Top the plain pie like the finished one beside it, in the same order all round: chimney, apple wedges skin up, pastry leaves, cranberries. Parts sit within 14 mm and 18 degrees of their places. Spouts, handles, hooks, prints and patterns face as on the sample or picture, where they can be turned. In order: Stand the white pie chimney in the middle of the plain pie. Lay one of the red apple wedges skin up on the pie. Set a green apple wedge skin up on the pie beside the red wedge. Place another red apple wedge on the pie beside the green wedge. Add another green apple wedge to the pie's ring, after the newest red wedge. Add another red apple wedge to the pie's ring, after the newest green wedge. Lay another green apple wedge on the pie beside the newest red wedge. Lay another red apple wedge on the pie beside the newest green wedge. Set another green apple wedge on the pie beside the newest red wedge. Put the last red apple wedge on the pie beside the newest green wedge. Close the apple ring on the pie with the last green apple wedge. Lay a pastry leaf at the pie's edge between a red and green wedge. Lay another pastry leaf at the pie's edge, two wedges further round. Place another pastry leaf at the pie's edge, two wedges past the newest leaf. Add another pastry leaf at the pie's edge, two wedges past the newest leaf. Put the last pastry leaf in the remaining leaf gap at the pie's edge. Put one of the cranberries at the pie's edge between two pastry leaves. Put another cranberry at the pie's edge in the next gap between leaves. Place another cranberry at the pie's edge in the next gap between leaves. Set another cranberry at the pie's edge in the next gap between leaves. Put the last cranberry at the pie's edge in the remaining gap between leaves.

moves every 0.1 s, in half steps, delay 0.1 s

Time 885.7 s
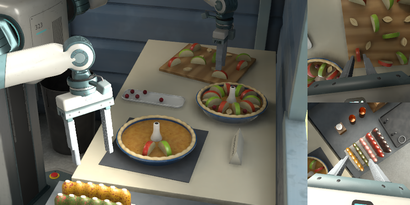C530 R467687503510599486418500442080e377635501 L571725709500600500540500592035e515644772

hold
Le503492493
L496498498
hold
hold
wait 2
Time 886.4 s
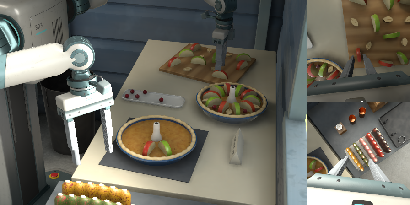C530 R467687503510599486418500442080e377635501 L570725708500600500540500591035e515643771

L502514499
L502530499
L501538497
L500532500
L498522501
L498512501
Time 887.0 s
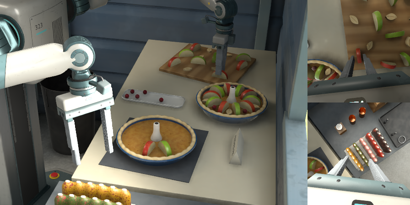C530 R467687503510599486418500442080e377635501 L571730708500600500540500591035e516645770

L498506501
hold
hold
L498498501500500500480
hold
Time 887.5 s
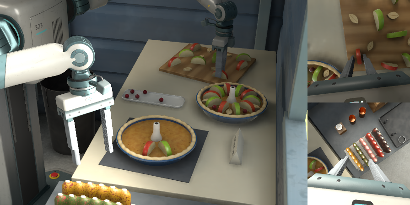C530 R467687503510599486418500442080e377635501 L571732708500600500540500592035e516646770

hold
L497498499500500500497
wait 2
L498476501500500500496
L497454499500500500508
L492432484
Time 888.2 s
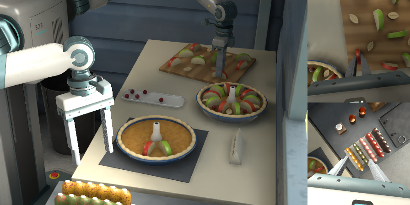C530 R467687503510599486418500442080e377635501 L571732708499600500540500592015e516646770

L483422463
L474418436500502500500
L467422414500504500500e520456451
L460434397500506500500e525456437
L455450386500506500500e531462424
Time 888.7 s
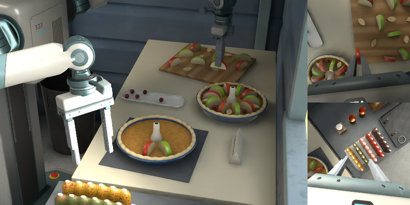C530 R467687504510599486418500442080e377635501 L568718701500600500541500591016e517639767

L453470380500506500500e532472418
L451484376500508500500e534480410
L451494376500510500500e532484407
L450498375498510501500e529488403
L450500375498510501500e526488398
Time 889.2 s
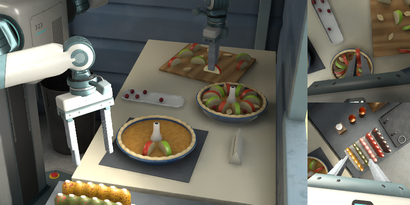C530 R467687503510599486418500442080e377635501 L559709675500600501545499589016e523632750

L450500375498510501500
L451498376498510501500
L451498376499510498500
L451498376499510498500
L451500376499512498500
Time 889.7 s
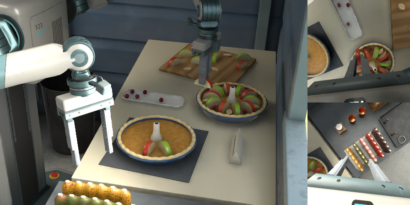C530 R467687503510599486418500442080e377635501 L547709645500600501553499585016e528630727

L451504376498512501500
L451506376498512501500e494502379
L451508376498510501500
L452510378499510498500
L452512378497508499500
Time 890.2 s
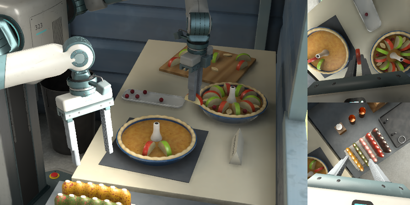C530 R467687503510599486418500442080e377635501 L537711617499600501560499580016e528630701

L452514378497508499500
L452514381497508499500
L454514384499508498500
L457512396499506498500
L464514413499504498500
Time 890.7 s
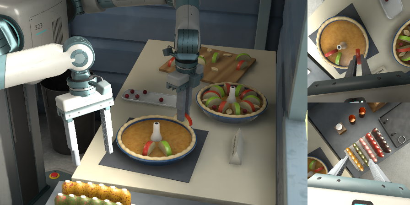C530 R467687503510599486418500442080e377635501 L528714593499600501564500577016e522634674

L473516438
L483518461497502499500
L492512481
hold
hold
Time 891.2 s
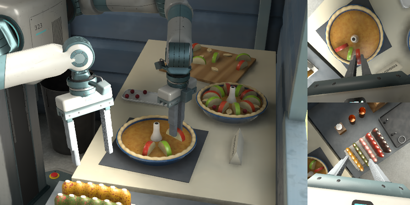C530 R467687503510599486418500442080e377635501 L522718577500600500566500575016e516638661

hold
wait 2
L499498506
hold
hold
L501498504
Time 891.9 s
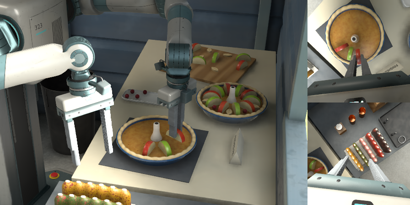C530 R467687503510599486418500442080e377635501 L522718577500600500566500575016e516638661

hold
hold
L499518503
L499536503500502500500
L498544504
L499538503
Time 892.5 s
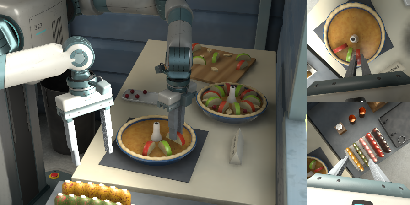C530 R467687503510599486418500442080e377635501 L522722577500600500567500574016e517640661

L498526504
L497514502
L498504501
L499500503500500500510
L499500503500500500507
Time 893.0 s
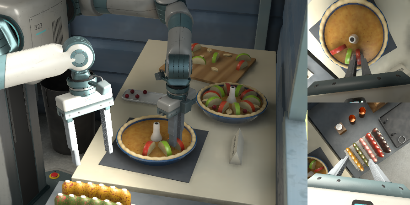C530 R467687503510599486418500442080e377635501 L522727577500600500567500574016e517643661

hold
L499498503
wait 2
L499484503
L499470503
L498456501
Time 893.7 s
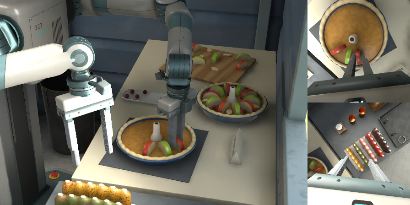C530 R467687503510599486418500442080e377635501 L522726577500600500567500574023e517643661

L498450508
L503452534500498500500
L511456567
L518466603500496500500e538464593
L522476627500496500512e541466612
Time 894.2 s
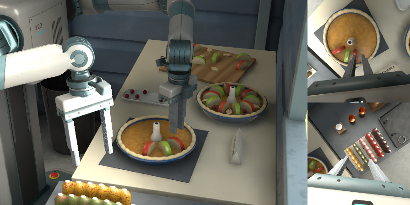C530 R467687503510599486418500442080e377635501 L523716583500600500566500575023e519637666

L523484639500494500500
L522488641501492502500
L522490641501490502500
L522492641501488502500
L523492643501488502500
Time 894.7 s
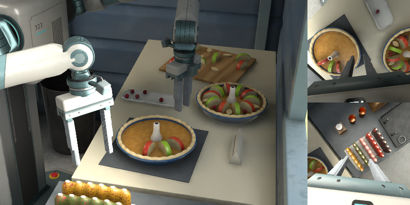C530 R467687503510599486418500442080e377635501 L528713610500600500563500578035e527630694

L523492643501486502500
L523492643501486502500e498494631
L524492640503484501500
L524494640502484499500
L522496641502484499500
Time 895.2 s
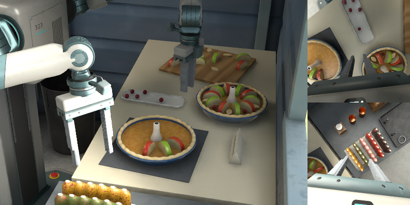C530 R467687503510599486418500442080e377635501 L533712640500600500554500584035e528629724

L522498641500484500500
L523500643501484502500e466512626
L523504643501484502500
L524508640501484502500
L523514639503484501500
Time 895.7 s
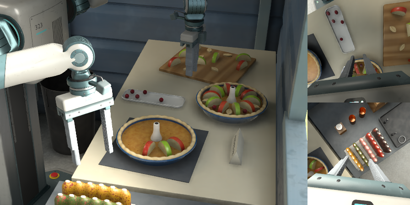C530 R467687503510599486418500442080e377635501 L539712674500600500543500590035e522631753

L523518639502484499500
L523520639502486499500e444534603
L523522639500486500500e439534599
L523522639500486500500e436532591
L523522639502488499500
